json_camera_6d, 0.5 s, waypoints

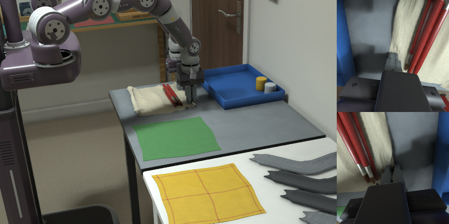R 87 -47 1825, 4 88 47, 96 -16 21, 9. L 47 -105 1948, 6 91 41, -97 16 -21, 0. Base. Camera 766, -5 -90 -43
{"right": {"position": [0.087, -0.047, 1.825], "rotation": [-0.261, -0.444, 0.857, 0.965, -0.156, 0.213], "gripper": 0.009}, "left": {"position": [0.047, -0.105, 1.948], "rotation": [0.255, 0.381, -0.889, -0.965, 0.158, -0.209], "gripper": 0.000}, "base": [0.000, 0.000, 0.000]}

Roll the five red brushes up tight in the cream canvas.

{"right": {"position": [0.087, -0.046, 1.824], "rotation": [-0.261, -0.442, 0.858, 0.965, -0.152, 0.215], "gripper": 0.007}, "left": {"position": [0.046, -0.108, 1.947], "rotation": [0.254, 0.373, -0.892, -0.965, 0.158, -0.209], "gripper": 0.015}, "base": [0.000, 0.000, 0.000]}
